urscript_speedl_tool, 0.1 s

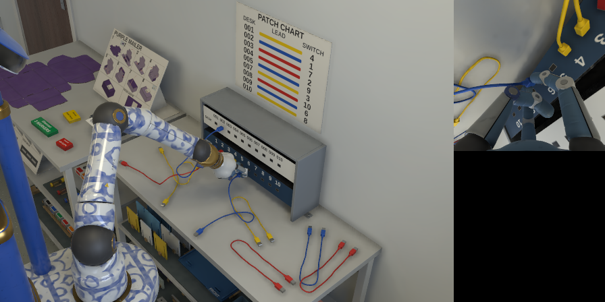R 45 1204 1495, 52 74 44, 55 -68 48, 19, tips 0 27 99, 12 3 143, -12 4 144. Base. Camera 1291, 0 59 80, 100 0 0

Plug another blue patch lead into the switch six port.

speedl(in_tool([0.000, 0.007, 0.002, 0.00, 0.00, 0.00]), a=5)
rq_move(247)
set_thumb([0.000, 0.000, 0.000])
set_index([0.000, 0.000, 0.000])
set_middle([0.000, 0.000, 0.000])
set_base([0.000, 0.000, 0.00])
